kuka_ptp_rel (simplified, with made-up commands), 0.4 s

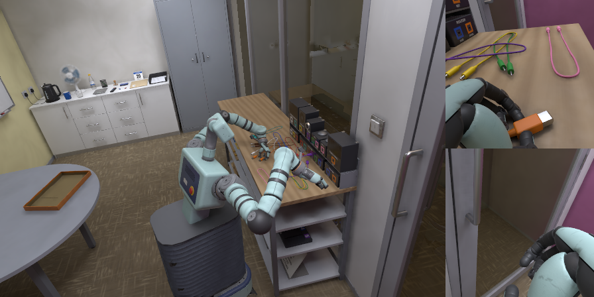R joints 137 129 -82 131 -153 128 -111, 426 -479 243, 52 6 -85, 10 -99 0, 15, tips 14 20 90, 14 59 92, 6 36 62. L joints 123 57 -132 77 -155 -76 -46, 548 158 -1, -55 -17 -81, -29 96 -1, 4, tips 15 -26 91, 16 -48 92, 6 -36 55. Torso joints 96. Base. Camera -285 -1187 1013, 34 80 -49, 88 -45 -13

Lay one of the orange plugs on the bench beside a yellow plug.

L: PTP_REL {A1 2.26, A2 0.19, A3 -0.26, A4 -0.70, A5 0.18, A6 -2.72, A7 3.02}
L: GRIP(0.0)
L: SET_thumb({thumb_x 0.1, thumb_y 1.1, thumb_z 0.8})
L: SET_middle({middle_x 0.0, middle_y -1.1, middle_z -2.0})
